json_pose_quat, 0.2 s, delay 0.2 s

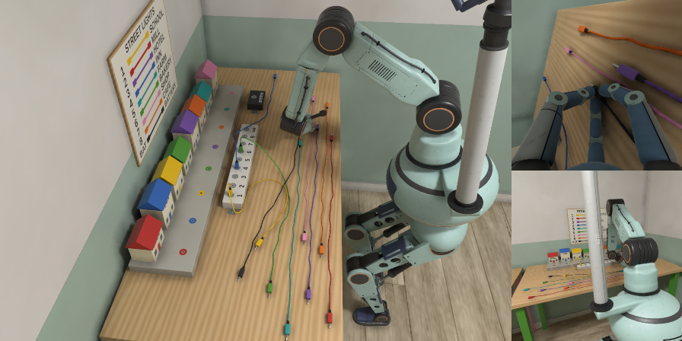R 345 -258 776, -12 -81 -58, 9 57 -82, 10, tips 0 -12 146, 13 5 147, -12 5 147. Base. Camera 329 1078 1790, 11 -71 -69, -99 -13 -2
{"arm": {"position": [0.345, -0.258, 0.776], "rotation": [0.032, -0.069, -0.885, 0.459], "gripper": 0.010, "thumb": [0.000, -0.012, 0.146], "index": [0.013, 0.005, 0.147], "middle": [-0.012, 0.005, 0.147]}, "base": [0.000, 0.000, 0.000]}

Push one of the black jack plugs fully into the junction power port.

{"arm": {"position": [0.345, -0.258, 0.790], "gripper": 0.028, "thumb": [0.000, 0.015, 0.126], "index": [-0.024, -0.014, 0.112], "middle": [0.025, -0.014, 0.111]}}
